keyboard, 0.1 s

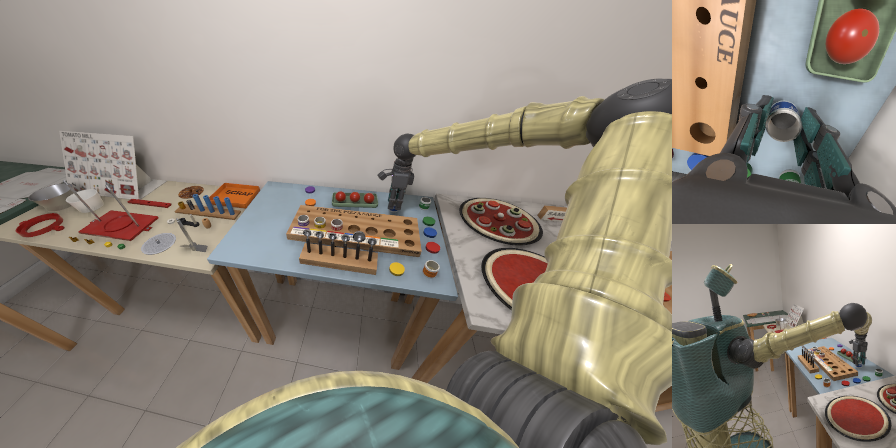R 240 541 752, 0 100 0, 18 0 98, 40. Base. Head -24 41. Camera 590, 0 66 75, 100 0 0

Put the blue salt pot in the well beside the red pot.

> a12 r10 s10 x4
